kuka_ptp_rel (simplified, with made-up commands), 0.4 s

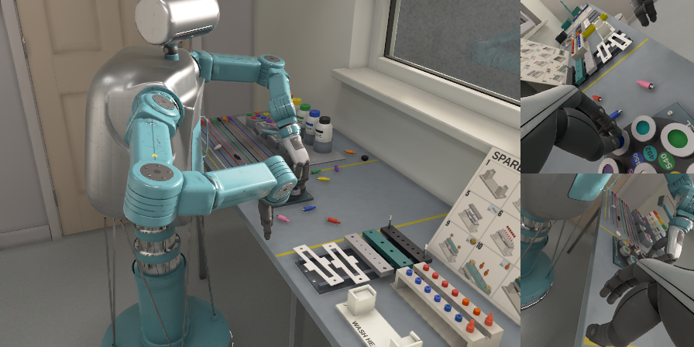R joints 68 84 -72 126 110 -58 -59, 340 -268 72, 0 0 -100, 0 100 0, 42, tips 15 18 124, 24 75 125, 7 75 125. L joints 91 29 -98 117 56 -54 40, 428 -5 60, -1 2 -100, -54 84 2, 0, tips 14 -40 123, 24 -49 125, 6 -49 124. Torso joints 263. Base. Camera 313 -1271 725, 1 89 -45, 100 0 1

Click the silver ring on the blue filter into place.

R: PTP_REL {A1 0.02, A2 -0.21, A3 0.01, A4 -0.39, A5 0.13, A6 -0.16, A7 -0.18}
R: GRIP(41.9)
L: PTP_REL {A1 -2.46, A2 -0.47, A3 -0.97, A4 -1.61, A5 -2.66, A6 1.32, A7 -0.11}
L: SET_thumb({thumb_x 0.9, thumb_y -5.1, thumb_z -0.5})
L: SET_index({index_x -1.0, index_y 2.1, index_z -0.6})
L: SET_middle({middle_x -0.5, middle_y 2.3, middle_z -0.6})
